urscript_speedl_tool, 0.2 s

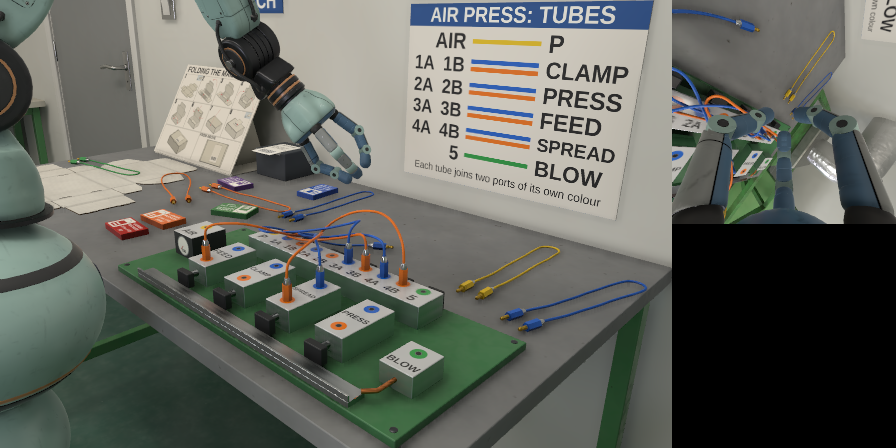R 30 240 935, 67 74 -12, 64 -64 -42, 27, tips 0 -22 147, 19 11 147, -18 11 147. Base. Camera 406, 0 34 94, 100 0 0

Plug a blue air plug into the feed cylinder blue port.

speedl(in_tool([0.066, 0.003, 0.020, 0.13, 0.30, -0.58]), a=5)
rq_move(206)
set_thumb([0.000, 0.000, 0.000])
set_index([0.000, 0.000, 0.000])
set_middle([0.000, 0.000, 0.000])
set_base([0.000, 0.000, 0.00])
